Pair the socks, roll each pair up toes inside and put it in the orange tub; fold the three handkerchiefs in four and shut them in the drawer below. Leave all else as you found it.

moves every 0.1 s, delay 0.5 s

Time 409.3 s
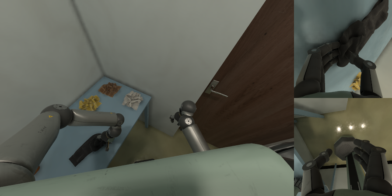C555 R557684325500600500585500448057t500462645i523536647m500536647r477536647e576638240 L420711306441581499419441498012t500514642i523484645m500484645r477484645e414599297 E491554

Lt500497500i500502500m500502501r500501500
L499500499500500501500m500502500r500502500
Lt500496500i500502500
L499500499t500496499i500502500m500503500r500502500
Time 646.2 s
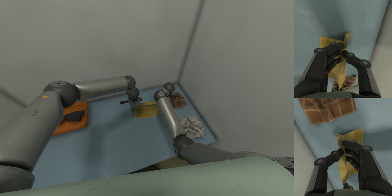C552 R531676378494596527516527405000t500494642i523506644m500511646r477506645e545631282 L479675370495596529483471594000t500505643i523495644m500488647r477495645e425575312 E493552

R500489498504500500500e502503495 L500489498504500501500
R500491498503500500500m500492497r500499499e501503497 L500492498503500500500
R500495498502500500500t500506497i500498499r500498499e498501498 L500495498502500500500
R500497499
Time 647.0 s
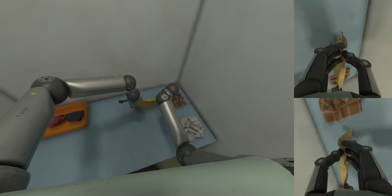C552 R532664377491590542515543411000t500495643i523506645m500511647r477505645e547634275 L479663369492589544484455588000t500505643i523495644m500488647r477495644e420570312 E493552

hold
hold
hold
hold
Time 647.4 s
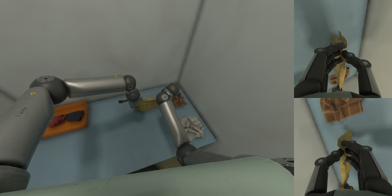C552 R532664377491590542515543411000t500495643i523505644m500511647r477504644e548634275 L479662369492589545484455588000t500505643i523495644m500488647r477495644e420570312 E493552

hold
hold
hold
hold
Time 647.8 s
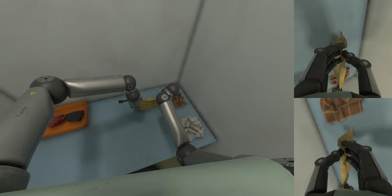C552 R532664377491590542515543411000t500495643i523505644m500511647r477504644e548634275 L479662369492589545484455588000t500505643i523495644m500488647r477495644e420570312 E493552

hold
hold
hold
hold
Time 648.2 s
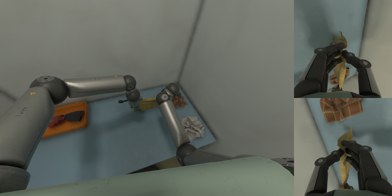C552 R532664377491590542515543411000t500495643i523505644m500511647r477504644e548634275 L479662369492589545484455588000t500505643i523495644m500488647r477495644e420570312 E493552

hold
hold
hold
hold
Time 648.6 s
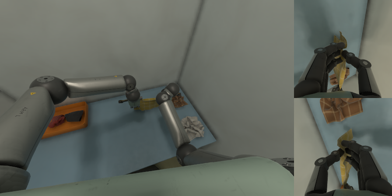C552 R532664377491590542515543411000t500495643i523505644m500511647r477504644e548634275 L479662369492589545484455588000t500505643i523495644m500488647r477495644e420570312 E493552

Re500502497
Re505504494
Re508505491
Re511506489
Re514507486
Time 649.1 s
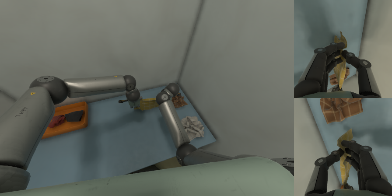C552 R532664377491590542515543411000t500495643i523505644m500511647r477504644e548634275 L479662369492589545484455588000t500505643i523495644m500488647r477495644e420570312 E493552

Re517508483
Re519509481
Re521510479
R499498499501500501500e523511477
R499500498e523511474 L500501499501500500500
R500504493502500501500 L501504498502500501500
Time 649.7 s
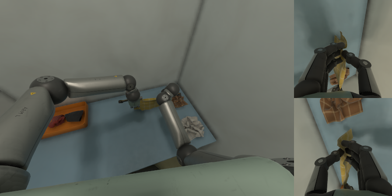C552 R532664377491590543515543411000t500495643i523505644m500511647r477504644e548635274 L479662369492589545484455588000t500505643i523495644m500488647r477495644e420570312 E493552

R500508491503500501500 L502507496503500501500
R500511493505500502500 L501511494505500501500
R500512493506499502500 L500514493506500501500
R501513490506500501500 L501514491505500501500
R502512488505500501500 L502512488505500500500
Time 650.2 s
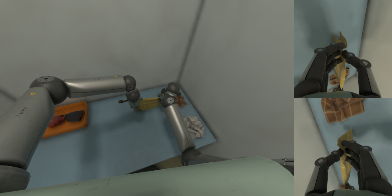C552 R532664378491590543515544411000t500495643i523505644m500511647r477505645e553636270 L479662369492589545484454588000t500505643i523495644m500488647r477495644e420570312 E493552

R503511486504500501500 L503511486505500500500
R503511485504501500500 L503511485504500501500
R502511485504500500500 L503511484504500501500
R502511485504500501500e497500478 L503511485504500501500e504507499
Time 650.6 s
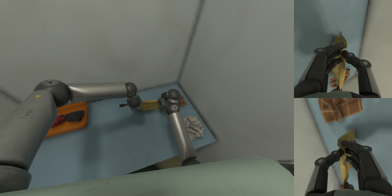C552 R532669374489586549514550415000t500495643i523505644m500511647r477504645e551639260 L479668367490585551485448584000t500505643i523495644m500488647r477496644e421574312 E493552

R502511485504500501500e501501479 L502511485503500501500
R503511485503500500500e503500480 L503510485503500500500
R503510485503500500500e503499482 L503510485503500500500
R502509485503500501500e505499482 L502510485503500501500
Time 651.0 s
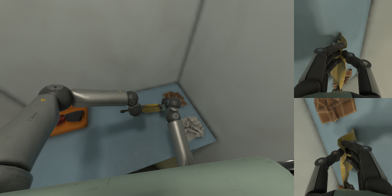C552 R533675369488583555513556418000t500495642i523505644m500511647r477504644e547640250 L481674361490582557486442580000t500505643i523495644m500488647r477496644e421578311 E493552

R502510485503500501500 L502510484503500501500
R502510484503500500500 L503509484
R502509484502500500500e503498484 L503509484502500500500
R502509484502500501500e508498485 L502509485
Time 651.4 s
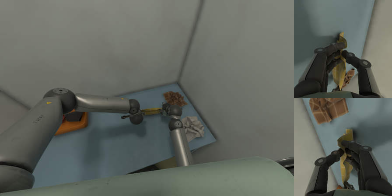C552 R534679363488580559513560421000t500495642i523505644m500511647r477504644e547640240 L482678355489579561486438577000t500505643i523495644m500488647r477496644e423582310 E493552

R503509485e507498486 L503509484501500500500
R503509485501500500500 L503509484502500500500
R503508485502500500500 L503508484
R502508484 L502508484501500500500
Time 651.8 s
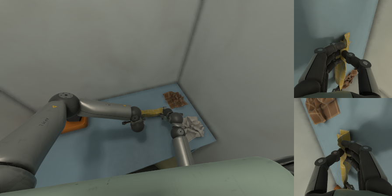C552 R535684356487577562512563423000t500495642i523505644m500511647r477504644e548639231 L483683349488576564487435575000t500505642i523495644m500488647r477496644e424587309 E493552

R502508483 L502508484
R503507483 L503507483
R503507483 L503506483
R503506483e504496487 L503506483
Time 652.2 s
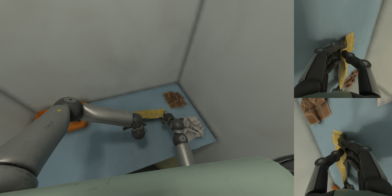C552 R536688350487576564512565425000t500495642i523505644m500511647r477504644e551638224 L484687342488575566487433573000t500505642i523495644m500488647r477496644e426591307 E493552

R503505483e505496487 L503505483
R502504484e503495488 L503504483
R502503485e502495489 L502502485
R502502487 L502501488
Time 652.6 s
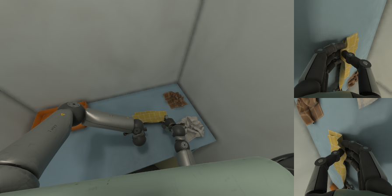C552 R538692343487575564512566425000t500495642i523505644m500511647r477504644e551636217 L485691336489574566487433573000t500505642i523495644m500488647r477496644e427596305 E493552

R502501491 L501501491
R501500494 L500501494
L500500497
hold
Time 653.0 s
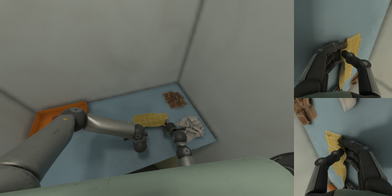C552 R539694336487575564512566425000t500495642i523505644m500511647r477504644e552634211 L486693329489574566487433573000t500505642i523495644m500488647r477496644e427602302 E493552

hold
hold
hold
R500500499
